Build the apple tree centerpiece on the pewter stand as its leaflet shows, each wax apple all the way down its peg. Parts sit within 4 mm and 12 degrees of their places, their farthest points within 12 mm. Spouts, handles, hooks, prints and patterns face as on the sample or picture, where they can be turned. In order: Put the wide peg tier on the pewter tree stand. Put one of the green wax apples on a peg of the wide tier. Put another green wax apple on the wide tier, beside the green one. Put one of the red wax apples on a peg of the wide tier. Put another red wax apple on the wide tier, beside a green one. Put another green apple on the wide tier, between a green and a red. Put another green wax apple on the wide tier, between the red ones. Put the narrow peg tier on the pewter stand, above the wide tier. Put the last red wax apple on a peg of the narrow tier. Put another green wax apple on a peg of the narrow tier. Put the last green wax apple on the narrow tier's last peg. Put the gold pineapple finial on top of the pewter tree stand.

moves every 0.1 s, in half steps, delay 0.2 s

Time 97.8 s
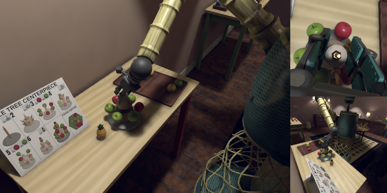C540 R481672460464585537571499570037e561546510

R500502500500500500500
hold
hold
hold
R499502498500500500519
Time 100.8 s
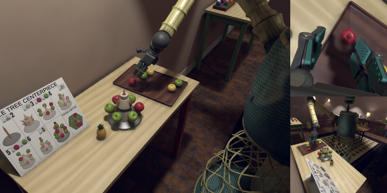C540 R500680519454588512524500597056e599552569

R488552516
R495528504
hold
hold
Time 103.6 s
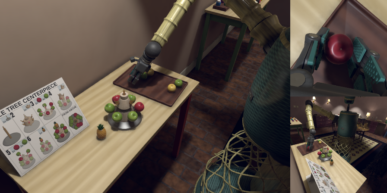C540 R492696526453588508517500599044e592564571

R535440424516482521500
R533448414516482521500
R528456407516482521500
R525462402516482521500
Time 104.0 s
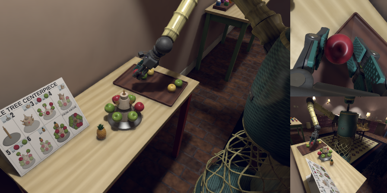C540 R500680513442581511506491599044e599556571

R523466401516482521500
R521470401516482521500
R518474400516482521500
R515476396516480521500e443476422
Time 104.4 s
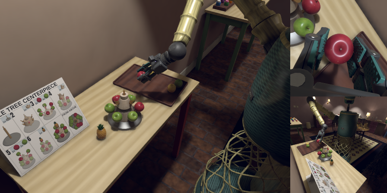C540 R506670492429570512495479598044e592553565

R511484395516480521500
R504492393515482519500
R492506396515484517500
R482522405512486515500
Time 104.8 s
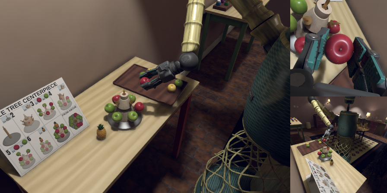C540 R509665470418557509486465593044e579550548

R472530435507492511500
R466532468
R477520492500498500500
R492508500e503494497
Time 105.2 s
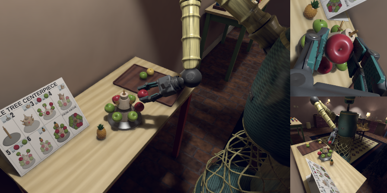C540 R505668450412547506482455587044e563554529

hold
hold
R496508507
R490516515502500501490
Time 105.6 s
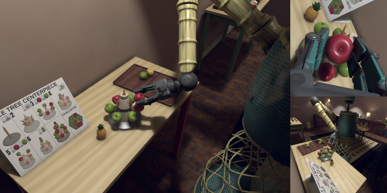C540 R502671449412547505481455587044e561556527

R486520516
R486522510
R485522506
R485522506
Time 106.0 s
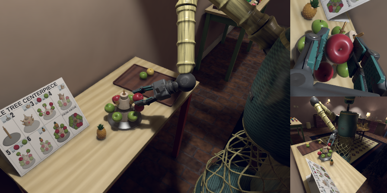C540 R500673451412546505481454587044e560558528

R485522506
R486520508
R491512505
R495510504
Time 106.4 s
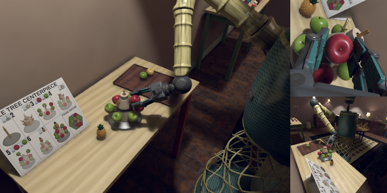C540 R497678453412546505481454587044e558562529

R495510504500502500500
hold
hold
R493512504
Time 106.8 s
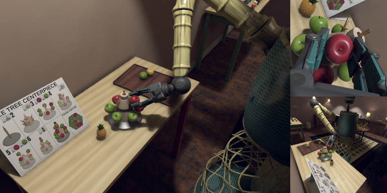C540 R496678453411546505481454587044e558563529

R489514505
R489516505
R491514505
R492510502
R496504501
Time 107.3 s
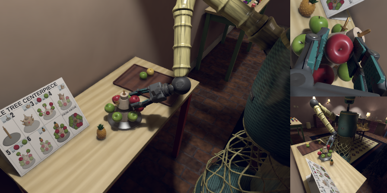C540 R496678453411546505482454587044e558563529

R498502501
hold
hold
R498504501500500500512
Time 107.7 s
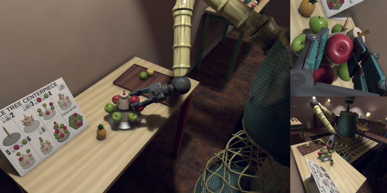C540 R496678453411546506482454587044e558563529

hold
R498502501
hold
R502500499
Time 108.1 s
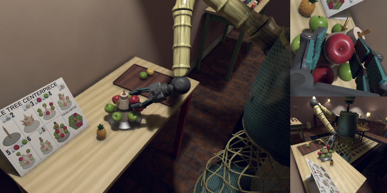C540 R496679453412546506482454587056e558563529

R504500499
R514492498
R531480500e517470502
R547468518499498498500e538456525
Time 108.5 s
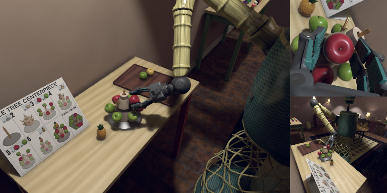C540 R496678453411546506482454587056e558562529

R553464550498496494500e566452567
R549466580495492491500e596452602
R540476595494486485500e621458624
R531488599493482483500e635470629
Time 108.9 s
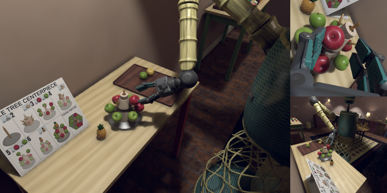C540 R505672458412548504479455587056e566555536

R524498603493482483500e640484623
R520506604493484481500e637492608
R516510605491484482500e631492586
R515514606493482481500
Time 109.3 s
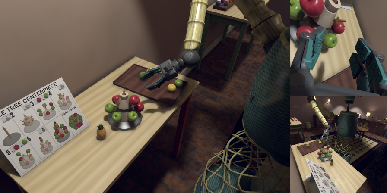C540 R513668480418557491464462585056e593550563

R512518605493482481500
R508520604493484481500
R506522606493484483500
R504524605493484483500
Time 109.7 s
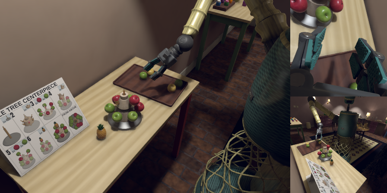C540 R516670503429566477449474582056e619551579

R503528603495482481500
R497532602495482481500
R492540598495484481500
R487552595495486483500e469520502
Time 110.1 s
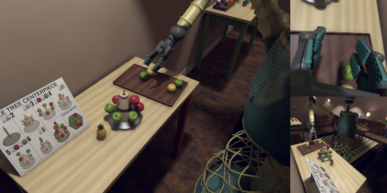C540 R518675527442573464436486575056e630549582

R482562586494488487500
R480566564495492491500
R482562532
R488546508501500498500
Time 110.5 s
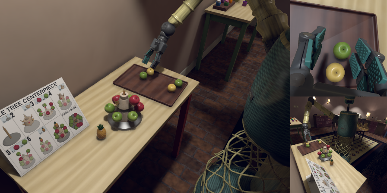C540 R516685548455577454426498568056e624555584

R498522499502500499500
hold
R501500498
hold
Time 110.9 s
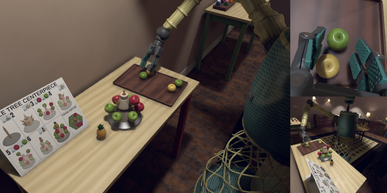C540 R513695552458577452425500566056e618562586

hold
hold
R499500498
hold
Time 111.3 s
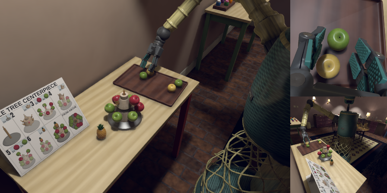C540 R513695552458577453425500566056e619562586

hold
hold
R494516493
R490532486
R485542483
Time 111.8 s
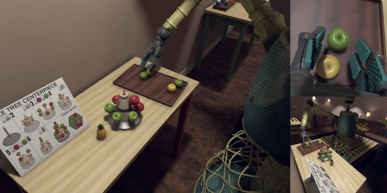C540 R513695552458577453425500566056e618562586

R485542481
R486534481
R489524484
R493512491
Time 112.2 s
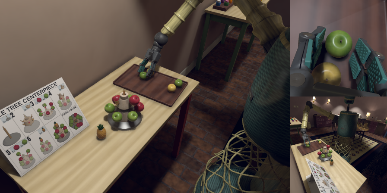C540 R510704548458578453425500566056e613568586

hold
hold
hold
R499502498502500499480
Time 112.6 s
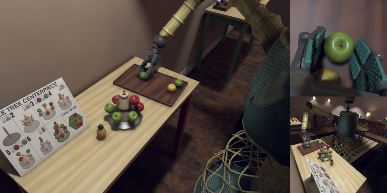C540 R509706547458577453425500566056e610571586

hold
R499500498500500500500
hold
hold
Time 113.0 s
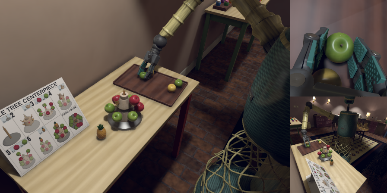C540 R509706547458578453425500566046e610570586

hold
R499494498
R499474498
R499450496
R492428479501500498500
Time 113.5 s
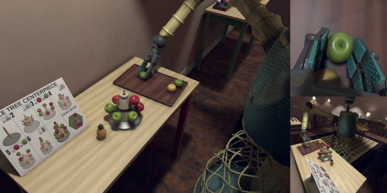C540 R509705547458578453425500566044e610570586

R485416459505500495500
R475420440508500490500e464398414
R470428427508498485500e446400393
R465440418512498482500e434404373
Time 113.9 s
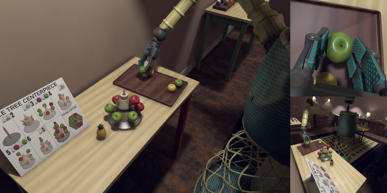C540 R507691543459579454425500567044e610556579

R462448415512500482500e433414363
R461454409512500484500e436426356
R460460407512500484500
R460466407512500482500
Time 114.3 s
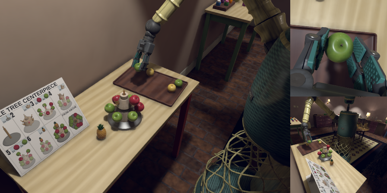C540 R499676526469586460425504566044e596537553

R460470407512500482500
R458472408512500484500
R460474407512500484500e461486364
R460476405510500485500e465498371
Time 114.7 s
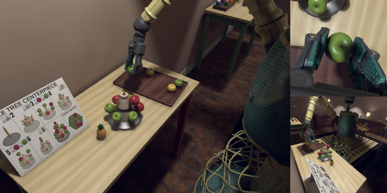C540 R490668505481593468426508567044e583527520

R458480406510500485500e468506374
R457482404512500482500e469516378
R457484402512500482500
R456492400512500484500
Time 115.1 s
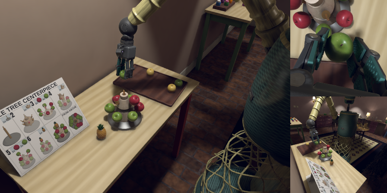C540 R481662484493597477427511567044e573526490

R457502402510500485500e466542437
R457518404509500487500e461548480
R462532415506500490500e459550493
R477542440503500495500e467542501
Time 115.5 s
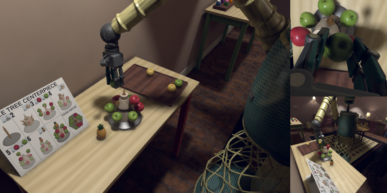C540 R471660462507599486429515569044e566534469

R492544465e480528503
R500530485e492510502
hold
hold
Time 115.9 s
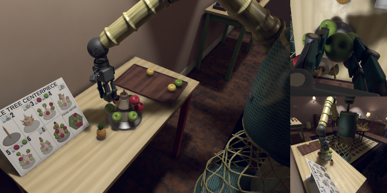C540 R466668448512599489430516569044e558544467

hold
hold
hold
R502502501
R502502501
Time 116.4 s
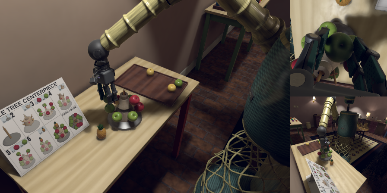C540 R466669448511599489429516569044e557544468

hold
hold
R509506502
R518512503502498501500
R518516505
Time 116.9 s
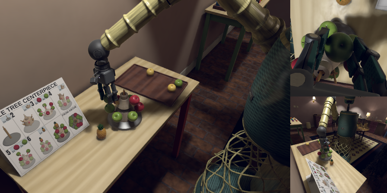C540 R466669448511599489429516569044e557544468

R516518506
R513520509
R513520511
R513520509
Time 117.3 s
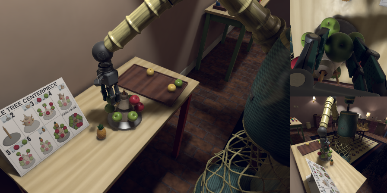C540 R469672449510599490429515569044e558543467

R512518507
R507510504
hold
hold
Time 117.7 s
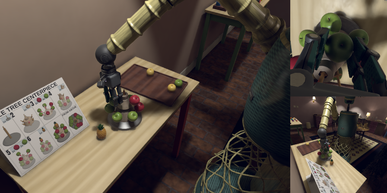C540 R472676451510599490429515569044e558543468

R505512505
R506516507
hold
hold
R503510503
